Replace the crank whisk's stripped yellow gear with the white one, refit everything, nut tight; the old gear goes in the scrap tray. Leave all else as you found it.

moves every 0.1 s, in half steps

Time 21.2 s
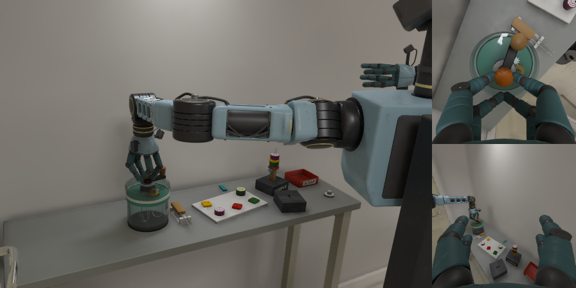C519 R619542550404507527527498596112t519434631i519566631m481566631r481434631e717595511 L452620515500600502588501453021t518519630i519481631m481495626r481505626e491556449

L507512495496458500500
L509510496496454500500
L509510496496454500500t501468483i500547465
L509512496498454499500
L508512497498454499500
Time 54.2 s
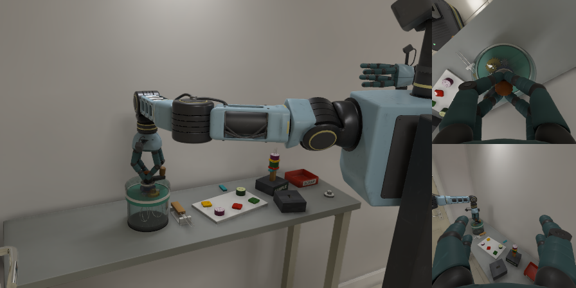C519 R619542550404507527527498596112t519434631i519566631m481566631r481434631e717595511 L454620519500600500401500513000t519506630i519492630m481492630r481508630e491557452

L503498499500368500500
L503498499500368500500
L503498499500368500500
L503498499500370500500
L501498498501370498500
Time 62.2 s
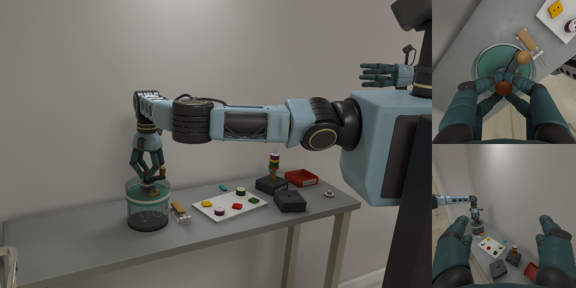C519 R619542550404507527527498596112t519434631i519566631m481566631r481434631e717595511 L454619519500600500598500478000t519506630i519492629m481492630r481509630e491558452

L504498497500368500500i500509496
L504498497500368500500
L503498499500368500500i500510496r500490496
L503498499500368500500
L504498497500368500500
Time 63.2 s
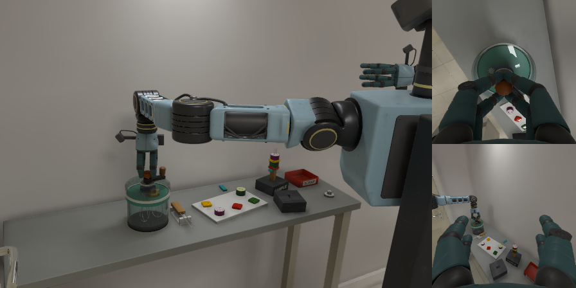C519 R619542550404507527527498596112t519434631i519566631m481566631r481434631e717595511 L454619519500600500492500600000t519506630i519492630m481493630r481508630e491558452

L504498497499366502500
L504498497500368500500
L504498497500368500500
L503498499500368500500
L503498499500368500500
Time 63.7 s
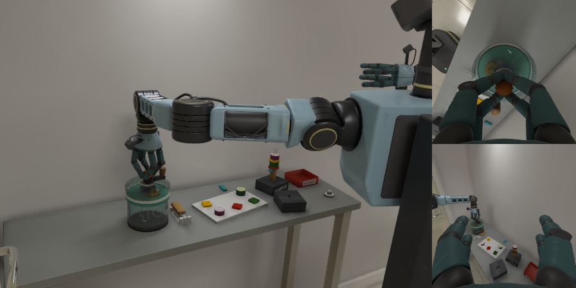C519 R619542550404507527527498596112t519434631i519566631m481566631r481434631e717595511 L454619519500600500413500549000t519506630i519492630m481493630r481508630e491557452

L503498499500368500500
L503498499500368500500
L503498499500368500500
L503498499500368500500
L502498496500368500500
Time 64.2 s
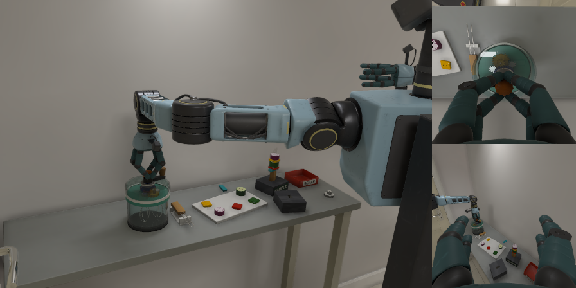C519 R619542550404507527527498596112t519434631i519566631m481566631r481434631e717595511 L454619519500600500411500454000t519506630i519492630m481494630r481508630e491558452

L502496496500368500500
L502496496500368500500
L504496497500374500500
L504496497500412500500
L504494497500454500500
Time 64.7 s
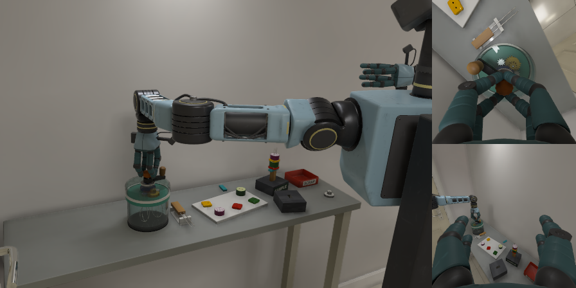C519 R619542550404507527527498596112t519434631i519566631m481566631r481434631e717595511 L454619519500600499482500402000t519506630i519492629m481494630r481509630e491558452

L504492497
L504490497
L502492496502500501500
hold
hold
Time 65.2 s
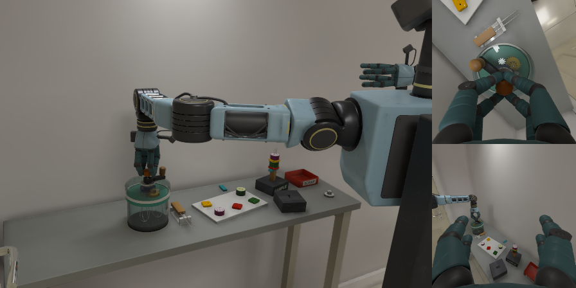C519 R619542550404507527527498596112t519434631i519566631m481566631r481434631e717595511 L454618519500600500489500401000t519506630i519492629m481494630r481508630e491557451

L503498499
hold
hold
hold
L504486497
L506474496500504500500
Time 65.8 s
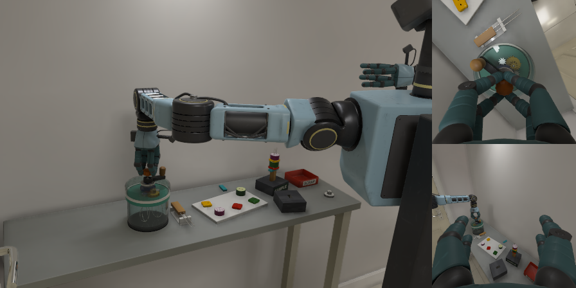C519 R619542550404507527527498596112t519434631i519566631m481566631r481434631e717595511 L454617519500600500488500401000t519506630i519492629m481494630r481509630e491557452

L519460494500524500500
L532456489500550500500
L548464484500574500500
L558476482500588500500
L564490480500596500500
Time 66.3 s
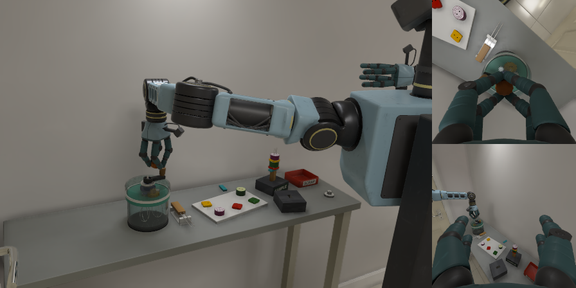C519 R619542550404507527527498596112t519434631i519566631m481566631r481434631e717595511 L462610517499600500447500415000t519506630i519492629m481494630r481508630e492547447

L563498482498598499500
L563506482499598497500
L563512482499598497500
L565518481501598498500
L565522481500598500500
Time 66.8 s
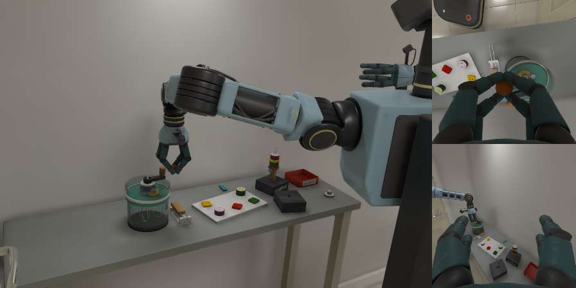C519 R619542550404507527527498596112t519434631i519566631m481566631r481434631e717595511 L474612514500600500406500466000t519506630i519492629m481494630r481508630e495539442

L564526483500598500500
L563532482500598500500
L563538482498598499500
L563544482500598500500
L563554482501598498500
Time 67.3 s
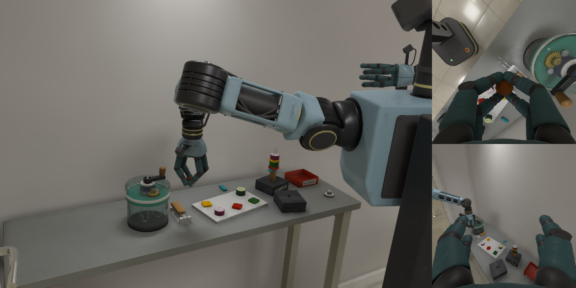C519 R619542550404507527527498596112t519434631i519566631m481566631r481434631e717595511 L489621510499600500410499544000t519506630i519492629m481494630r481508630e496537440

L563566482501596498500
L560580483500594500500
L556594486500588500500
L547604488500572500500
L535606488500554500500
